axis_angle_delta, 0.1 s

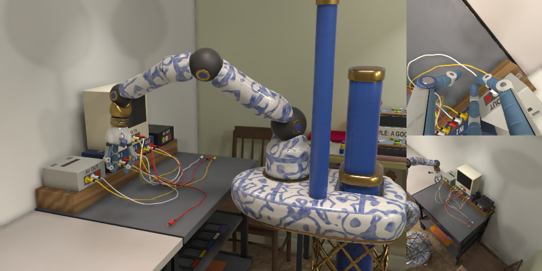R 604 172 147, 12 6 -99, 97 23 13, 22, tips 0 -34 147, 10 6 147, -10 6 147. Base. Camera -211 1329 608, 38 -89 -25, -92 -39 -2

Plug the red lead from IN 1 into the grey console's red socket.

position: -2.5 0.6 0.3; rotation: -0.14 0.43 0.89 9.0; gripper: 2.2; thumb: 0.0 0.0 0.0; index: 0.0 0.0 0.0; middle: 0.0 0.0 0.0
base: 0.0 0.0 0.0
